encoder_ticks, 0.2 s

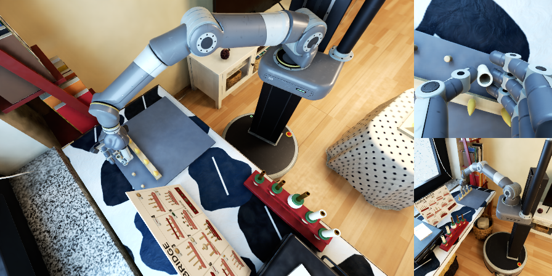R joints 36 70 -1 51 3 52 28, 737 -433 71, 31 0 -95, 3 -100 0, 17, tips 0 -20 175, 30 18 178, 0 21 178, -30 18 178. Torso joints 787. Base. Camera 792 99 831, -39 -30 -87, -55 83 -4
2457,2847,2038,2633,2078,2644,2369,17,0,-20,175,30,18,178,0,21,178,-30,18,178,787,0,0,2048

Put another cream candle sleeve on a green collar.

2455,2821,2034,2643,2073,2663,2367,3,0,-18,175,30,18,178,0,18,177,-30,17,178,787,0,0,2048
